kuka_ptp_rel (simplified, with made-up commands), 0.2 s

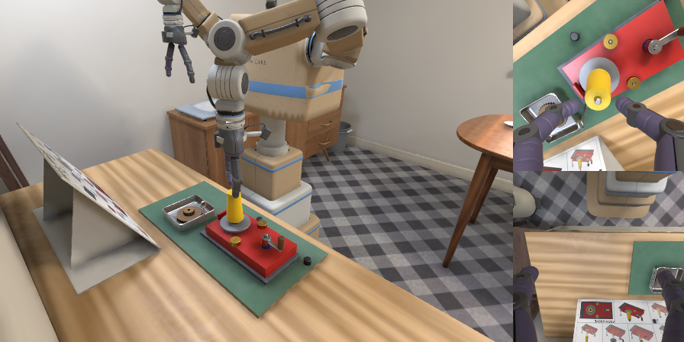R joints 143 21 -103 119 -70 45 101, 288 -153 338, 0 0 -100, 0 100 0, 126, tips 0 -74 146, 0 74 147. L joints 115 31 -123 93 -68 20 32, 428 285 166, -1 -2 -100, 47 88 -2, 38, tips 0 27 146, 0 -28 146. Torso joints 502. Base. Camera 801 765 522, -60 -65 -47, -73 68 0

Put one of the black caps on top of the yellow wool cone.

L: PTP_REL {A1 0.19, A2 2.29, A3 1.74, A4 5.14, A5 -0.95, A6 -1.93, A7 7.43}
L: GRIP(31.1)
L: SET_thumb({thumb_x 0.0, thumb_y -1.3, thumb_z 0.0})
L: SET_index({index_x 0.0, index_y 1.5, index_z 0.0})
